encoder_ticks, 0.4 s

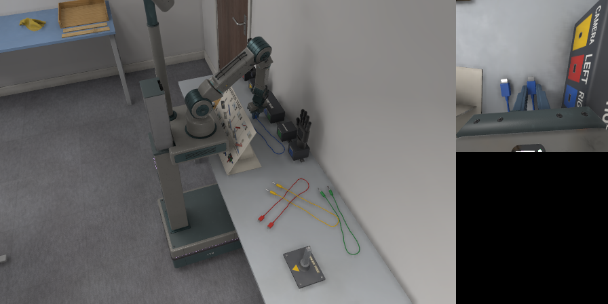R joints -4 52 19 120 -26 10 -58, 443 183 14, -3 18 -98, 99 17 0, 17. Torso joints 602. Base. Camera -240 -1377 1465, 21 66 -72, 95 -32 -2
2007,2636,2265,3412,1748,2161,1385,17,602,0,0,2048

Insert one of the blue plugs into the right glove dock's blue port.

2017,2617,2277,3419,1751,2174,1384,0,602,0,0,2048
